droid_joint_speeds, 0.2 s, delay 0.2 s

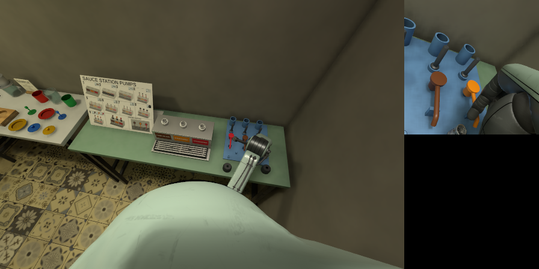R joints 41 5 110 -5 -78 7, 479 -341 69, 0 0 -100, 67 -75 0, 15, tips 19 32 149, 20 80 150, 8 53 90, -13 48 80. Torso joints 637. Base. Head -8 56. Camera 100 -10 845, 55 -8 -83, -14 -99 0

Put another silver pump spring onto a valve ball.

[0.00, -0.02, -0.06, 0.00, 0.08, 0.01, 0.87, 0.000, 0.000, 0.000, 0.000, 0.000, 0.000, 0.000, 0.000, 0.000, 0.000, 0.000, 0.000, 0.000, 0.000, 0.000, 0.00, 0.00, 0.00]
